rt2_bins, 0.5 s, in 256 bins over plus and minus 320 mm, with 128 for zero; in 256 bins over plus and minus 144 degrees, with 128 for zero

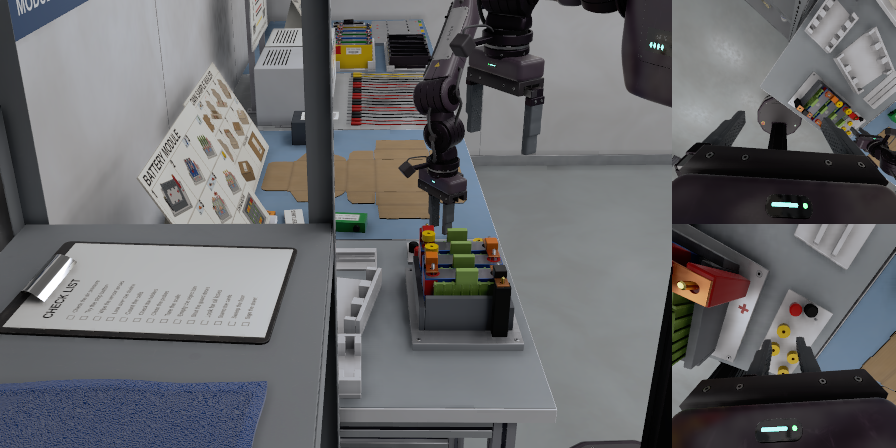R 305 -397 85, 0 0 -100, -1 -100 0, 35. L 511 -6 439, 0 0 -100, 0 -100 0, 110. Base. Camera 1296 849 829, -46 -78 -42, -86 51 -2

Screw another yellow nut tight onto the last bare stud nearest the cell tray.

0 128 128 110 128 128 128 175 128 128 128 128 128 128 0 128 128 128
